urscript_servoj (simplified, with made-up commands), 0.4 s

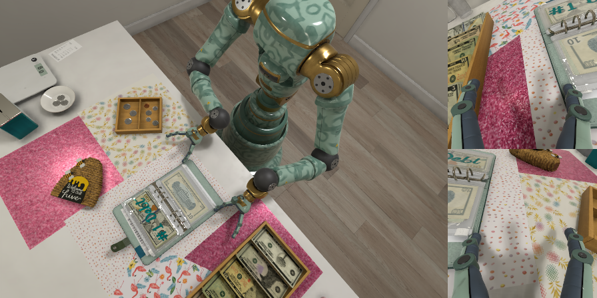R joints 46 14 -66 105 -20 -93 148, 468 -10 26, 85 -19 -49, -8 -97 24, 83, tips 0 -49 96, 0 49 97. L joints 15 36 -8 113 11 -55 95, 492 270 32, 87 8 -49, -12 -92 -37, 83, tips 0 49 97, 0 -49 97. Torso joints 257. Camera 593 277 735, -32 -24 -92, -77 63 10
right: servoj([0.7953, 0.2361, -1.1495, 1.8280, -0.3500, -1.6278, 2.5796])
right: rq_move(0)
right: set_thumb([0.000, -0.049, 0.096])
right: set_index([0.000, 0.049, 0.097])
left: servoj([0.2537, 0.6243, -0.1363, 1.9677, 0.1914, -0.9548, 1.6599])
left: rq_move(0)
left: set_thumb([0.000, 0.049, 0.097])
left: set_index([0.000, -0.049, 0.097])
set_torso([0.257])

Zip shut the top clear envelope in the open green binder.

right: servoj([0.8027, 0.1950, -1.1540, 1.7897, -0.3611, -1.6300, 2.5791])
left: servoj([0.2557, 0.6210, -0.1400, 1.9622, 0.1835, -0.9545, 1.6585])
left: set_thumb([0.000, 0.051, 0.096])
